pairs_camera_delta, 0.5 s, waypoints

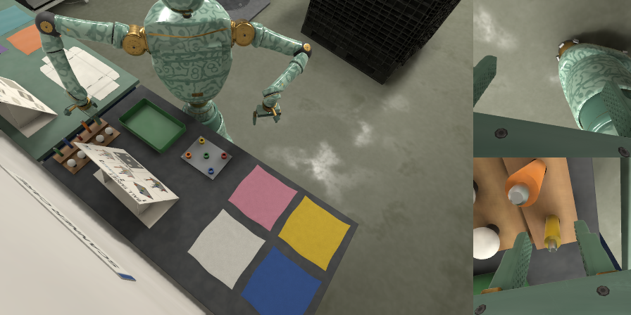R -753 -201 1390, -4 46 88, -80 -54 25, 46. L 154 -194 1391, -4 47 88, -99 13 -11, 110. Base. Camera 1227, 4 -47 -88

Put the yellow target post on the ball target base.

R: position x=-1 y=+8 z=+15 rotation rx=+0.3 ry=+0.2 rz=-0.1 | L: position x=+0 y=+1 z=+0 | base forward=+0 left=+0 turn_left=+0.0
